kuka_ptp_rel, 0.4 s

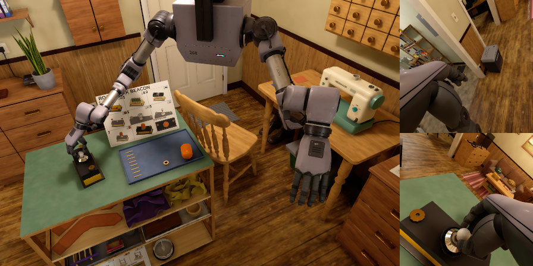R joints -10 42 86 22 -44 35, 419 -579 129, 0 1 -100, 89 -46 -1, 19, tips 14 30 124, 22 65 125, 5 63 125, -12 42 57, -27 39 52. L joints 41 28 99 29 -102 5, 592 424 470, 0 0 -100, -100 0 0, 96, tips 15 12 123, 26 -105 124, 5 -106 125, -16 -106 122, -40 -102 103. Torso joints 734. Base. Camera 1105 357 1050, -71 -29 -65, -34 94 -5

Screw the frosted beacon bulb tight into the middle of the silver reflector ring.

R: PTP_REL {A1 11.77, A2 -11.30, A3 -7.09, A4 -24.59, A5 -26.39, A6 38.96}
R: GRIP(4.4)
R: SET_ring({ring_x -0.2, ring_y 1.2, ring_z -0.3})
R: SET_little({little_x -0.3, little_y 1.0, little_z -1.2})
L: PTP_REL {A1 -0.08, A2 -0.04, A3 0.08, A4 -0.01, A5 -0.01, A6 0.06}
